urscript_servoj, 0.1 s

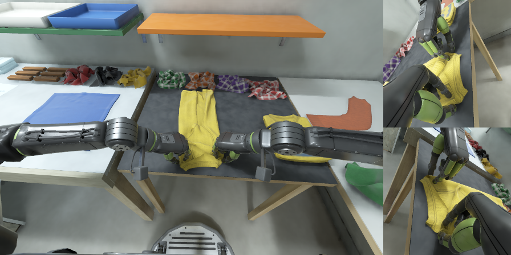R joints 86 61 -101 134 64 -38 21, 357 -94 17, 7 12 -99, 47 87 14, 4, tips 15 33 124, 16 59 126, 6 43 74, -10 40 66, -21 39 60. L joints 78 51 -92 132 64 -44 19, 346 43 17, 5 -12 -99, -37 92 -13, 3, tips 15 -34 125, 16 -60 126, 6 -43 75, -10 -40 66, -22 -39 59. Torso joints 323. Base. Camera 97 1 469, 66 1 -75, 2 -100 0
servoj([1.5008, 1.0638, -1.7614, 2.3385, 1.1112, -0.6614, 0.3639]) # right
rq_move(245) # right
set_thumb([0.015, 0.033, 0.124]) # right
set_index([0.016, 0.059, 0.126]) # right
set_middle([0.006, 0.043, 0.074]) # right
set_ring([-0.010, 0.040, 0.066]) # right
set_little([-0.021, 0.039, 0.060]) # right
servoj([1.3672, 0.8949, -1.6016, 2.3062, 1.1183, -0.7652, 0.3316]) # left
rq_move(247) # left
set_thumb([0.015, -0.034, 0.125]) # left
set_index([0.016, -0.060, 0.126]) # left
set_middle([0.006, -0.043, 0.075]) # left
set_ring([-0.010, -0.040, 0.066]) # left
set_little([-0.022, -0.039, 0.059]) # left
set_torso([0.323])
set_base([0.000, 0.000, 0.0000])

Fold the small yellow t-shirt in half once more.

servoj([1.4915, 1.0510, -1.7596, 2.3306, 1.0954, -0.6591, 0.3768]) # right
rq_move(255) # right
set_thumb([0.015, 0.035, 0.124]) # right
set_index([0.017, 0.053, 0.126]) # right
set_middle([0.006, 0.044, 0.074]) # right
servoj([1.3549, 0.8874, -1.6046, 2.2988, 1.1007, -0.7595, 0.3375]) # left
rq_move(255) # left
set_thumb([0.015, -0.040, 0.125]) # left
set_index([0.017, -0.054, 0.126]) # left
set_little([-0.021, -0.039, 0.059]) # left
set_base([0.000, 0.000, 0.0003])
